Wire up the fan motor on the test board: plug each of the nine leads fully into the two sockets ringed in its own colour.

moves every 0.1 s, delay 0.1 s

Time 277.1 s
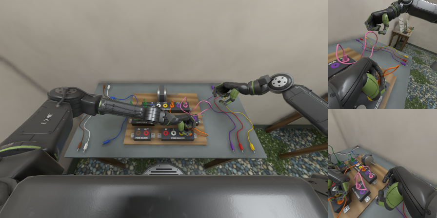C556 R561606337446581475458499591012t517528607i517566608m507543574r490540566l479539559e625570257 L530627303556567451433502426000t518462605i519448607m507456566r490458559l478459553e414573307 E500556

Lt502479488i504519487l500500499
L499499499500500500500t503479487i505519486
Lt503478487
Lt503478486i505520485r500500499
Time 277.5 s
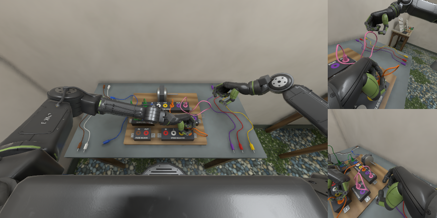C556 R561606337446581475458499591012t517528607i517566608m507543574r490540566l479539559e625570256 L530627303556567451433502426000t518462605i519448607m507456565r490458558l478459552e414573307 E500556

Lt503477486i505521485l501499500
Lt503477485i505521484m500499499
L499499499t503476485
Lt503476484i505522483r500499499l500500499
Li505522482
Lt504475483i506523482m500500499
R499497500500501499500 Lt503477484i505521483
R499493501501503498500 Lt502486492i503511491m500501503r500502502l501501502
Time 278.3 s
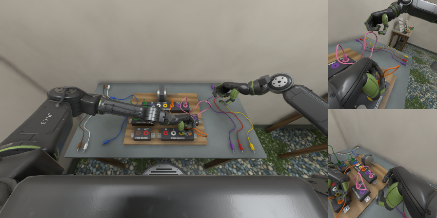C556 R561606337446581475458499591012t517528607i517566608m507543574r490540566l479539559e625570256 L530627303556567451433502426000t518462605i519448607m507455564r490457556l478459551e414573307 E500556

R500487504502506496500 Lt500501500i499495499r500501504l501502505
R502480511503511492500 Lt499510502i498487501m499501506r500501506l501502507
R504475518503515488500 Lt499512502i498486501r500501504l500501506
R507472523502518486500 L498499500500500501500t499511502r500500502
